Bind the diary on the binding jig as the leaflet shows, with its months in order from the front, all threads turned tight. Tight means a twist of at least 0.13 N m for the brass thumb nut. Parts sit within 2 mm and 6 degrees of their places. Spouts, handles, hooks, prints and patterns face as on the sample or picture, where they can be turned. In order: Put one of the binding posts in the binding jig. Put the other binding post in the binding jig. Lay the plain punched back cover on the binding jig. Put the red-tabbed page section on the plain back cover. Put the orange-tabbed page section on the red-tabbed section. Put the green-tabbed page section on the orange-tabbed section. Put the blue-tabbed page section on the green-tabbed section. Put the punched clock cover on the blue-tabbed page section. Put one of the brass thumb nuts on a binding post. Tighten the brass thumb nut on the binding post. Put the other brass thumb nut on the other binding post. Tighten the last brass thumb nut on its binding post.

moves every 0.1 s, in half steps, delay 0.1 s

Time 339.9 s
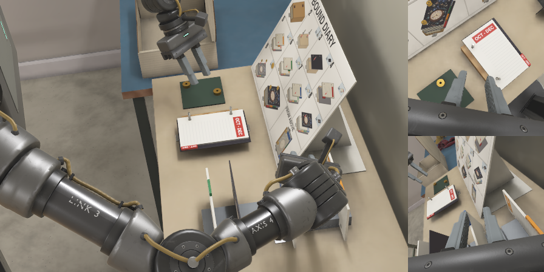C544 R533733471496554584598520492025e483683385 L479743553534588468431500428032e421648617

R562518475479476476500
R554516477481478479500
R544516480484482481500e529446586
R533510484489488487500e517464562
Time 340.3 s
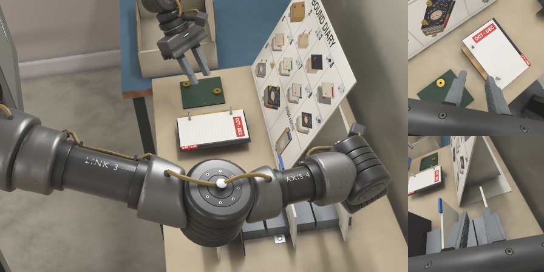C544 R544736467492564576600506506025e491672399 L479743553534588468431500428032e421648617

R517506490e507484529
hold
hold
hold
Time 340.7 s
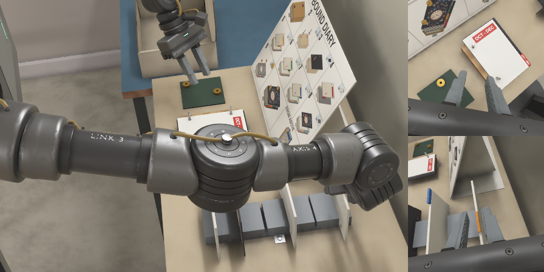C544 R549737464492568573599500511025e493667407 L479743553534588468431500428032e421648617

R500518500
R500536502e496516507
R500550502e496524509
R498548500e498524510
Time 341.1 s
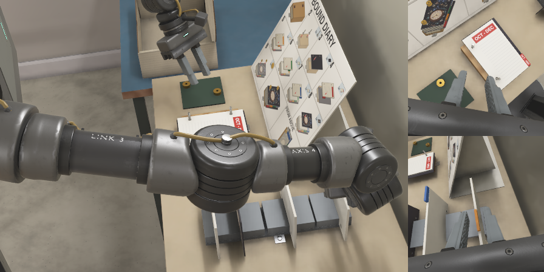C544 R549740464492568573599500511025e493669408 L479743553534588468431500428032e421648617

R499542498e495524513
R500528500e496516509
R500518500e497510503
R500512500e498508501
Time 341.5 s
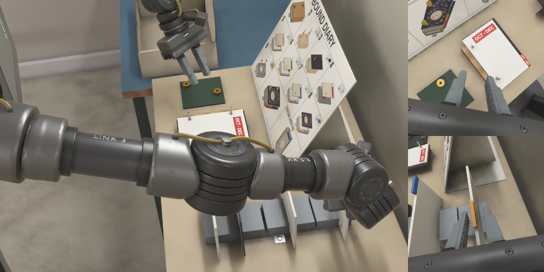C544 R548749464492568573599500511025e492673411 L479743553534588468431500428032e421648617

Re499504498
hold
hold
R500500500500500500475
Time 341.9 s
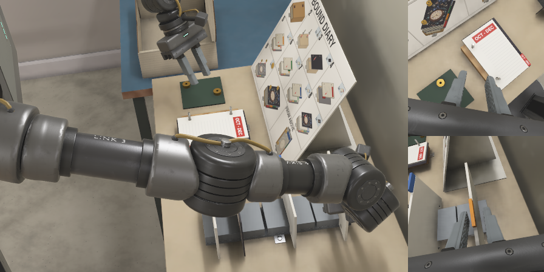C544 R549750464492568573599500511025e491674410 L479743553534588468431500428032e421648617

hold
hold
hold
hold
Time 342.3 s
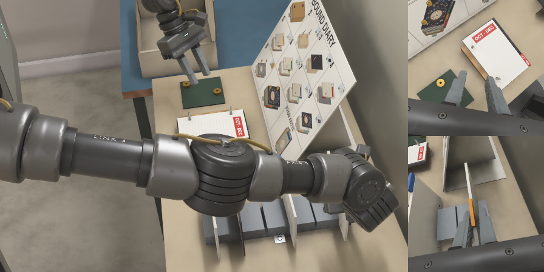C544 R549750464492568573599500511005e491674411 L479743553534588468431500428032e421648617

hold
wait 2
R500486500
R500470500
R500442500
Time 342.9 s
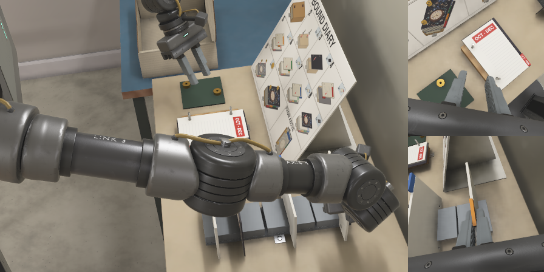C544 R549749464492568573599500511004e492672409 L479743553534588468431500428032e421648617

R496422499
R484412492505506505500
R467416485510512511500
R453422482514518518500
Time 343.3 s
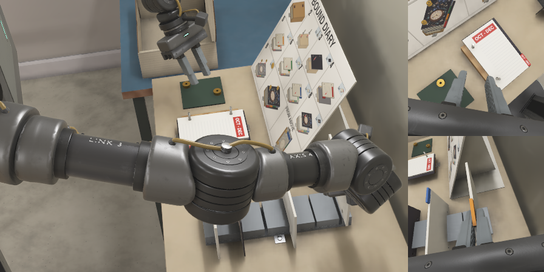C544 R547734464493567574600502508004e491665392 L479743553534588468431500428032e421648617

R446428484519522521500
R440436493521524524500
R437444504521526524500
R433454520520526526500
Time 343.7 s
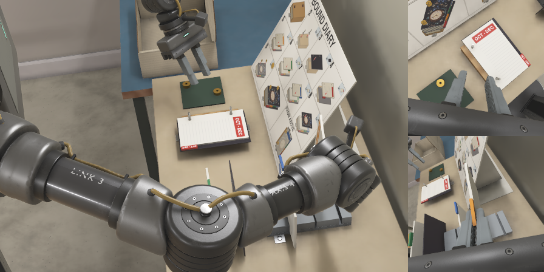C544 R538721461496558581599514495004e485667376 L479743553534588468431500428032e421648617

R432466532522526526500
R433480543523524524500
R436492548521524524500
R435502553521524524500
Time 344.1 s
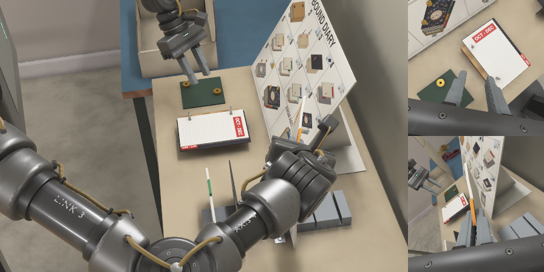C544 R522714468503545589591535480004e473679362 L479743553534588468431500428032e421648617

R433508559521526524500
R432514563521526524500
R434518565521526524500e461578515
R435522566521526524500e459582523
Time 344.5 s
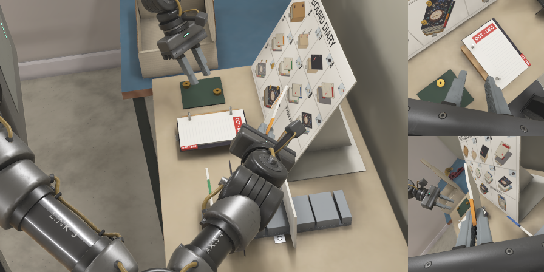C544 R509716480513534593579553470004e466692362 L479743553534588468431500428032e421648617

R435528568521526524500
R435530568521526524500
R437532568521526524500
R439534567521526524500
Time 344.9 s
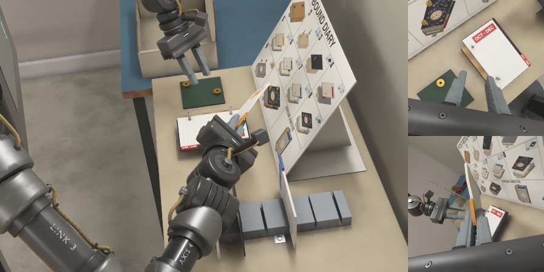C544 R498721492524525594565568466004e459705368 L479743553534588468431500428032e421648617

R442538566521526524500
R444540564519526523500
R449542563519526523500
R453546560519526523500
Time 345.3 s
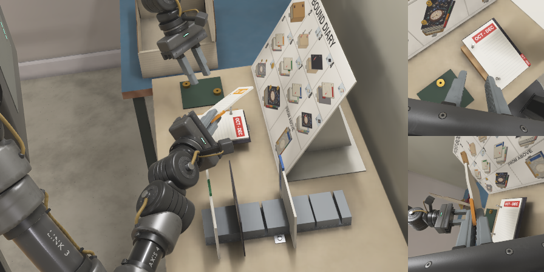C544 R485729507539516591543584466004e440727384 L479743553534588468431500428032e421648617

R458548557521526524500
R468550554521526524500
R479550550519526523500
R493552544519526523500
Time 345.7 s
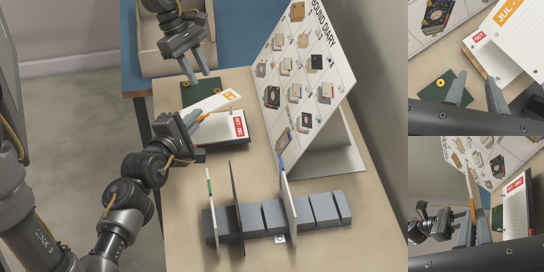C544 R478738517551512585525593472004e426737397 L479743553534588468431500428032e421648617

R508550535519526523500
R517544521515522520500
R520534509512516516500
R514520502
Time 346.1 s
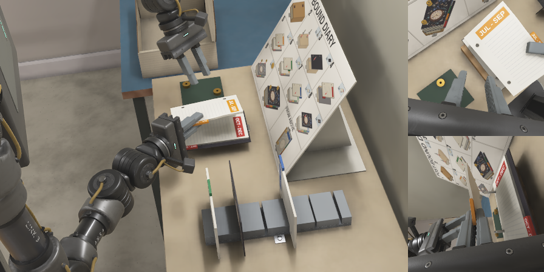C544 R478748524563511577506598481004e413741411 L479743553534588468431500428032e421648617

hold
hold
R500498500
hold
